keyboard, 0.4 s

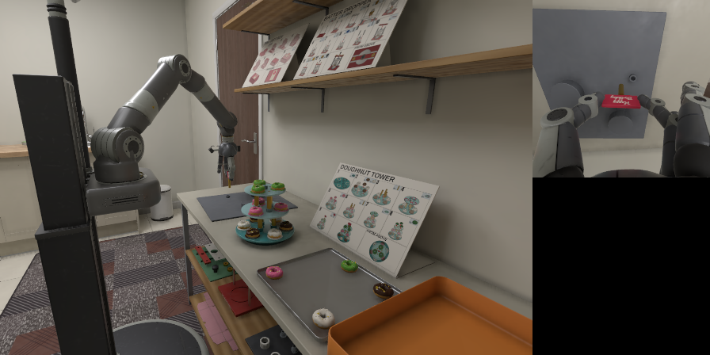R -197 339 1441, 1 100 1, -38 -1 93, 55, tips 0 -40 176, 30 107 171, 0 38 178, -30 102 174. Base. Camera 1246, 0 24 97, 100 0 0

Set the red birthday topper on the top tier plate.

> d34 r47 s74 e5 x15
